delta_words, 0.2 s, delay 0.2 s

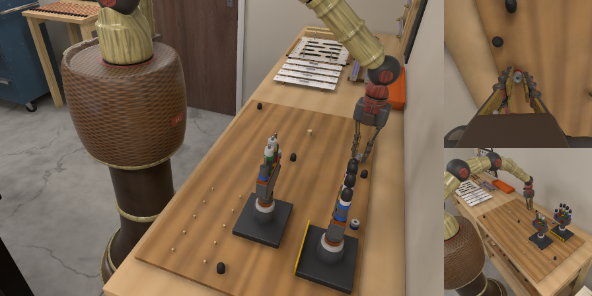R 436 649 872, 0 100 0, -84 0 54, 17. Base. Camera 693, 0 58 81, 100 0 0

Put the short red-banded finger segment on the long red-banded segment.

R left 26 up 56 near 18 ccw 1 close 3 B500500500
